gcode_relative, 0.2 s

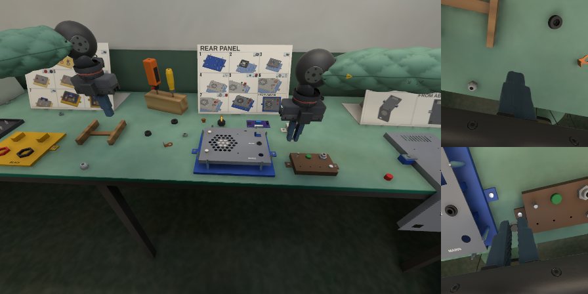R 616 -198 104, 0 0 -100, 0 -100 0, 10. L 660 402 148, 0 0 -100, 0 -100 0, 0. Base. Head 3 41. Camera 144 6 468, 75 4 -66, 5 -100 0

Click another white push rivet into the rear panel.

T1 G91 G1 X20.1 Y44.0 Z0.6 A0.0 B0.0 C0.0 S0.3
T2 G91 G1 X0.2 Y0.4 Z-0.3 A0.0 B0.0 C0.0 S0.2
